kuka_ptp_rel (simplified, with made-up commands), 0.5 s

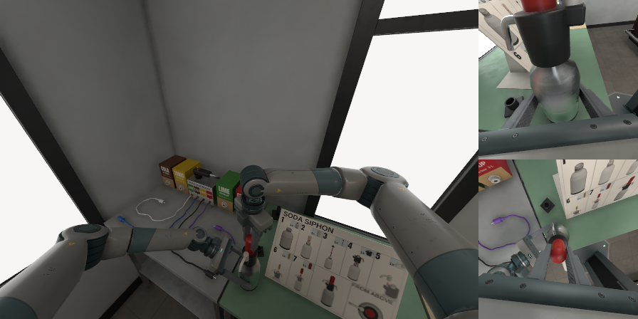R joints 84 26 -86 119 -95 94 151, 489 -59 258, 0 0 -100, -85 -53 0, 32. L joints 65 27 -107 87 -36 34 -98, 487 -65 59, -28 -82 -50, -95 32 0, 84. Torso joints 823. Base. Camera 148 -4 775, 87 -4 -49, -5 -100 0

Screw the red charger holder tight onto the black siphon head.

R: PTP_REL {A1 0.02, A2 0.01, A3 -0.02, A4 -0.11, A5 0.08, A6 0.05, A7 -0.13}
R: GRIP(70.1)
L: PTP_REL {A1 0.40, A2 -0.08, A3 -0.41, A4 0.21, A5 -0.22, A6 -0.24, A7 0.43}
L: GRIP(112.5)
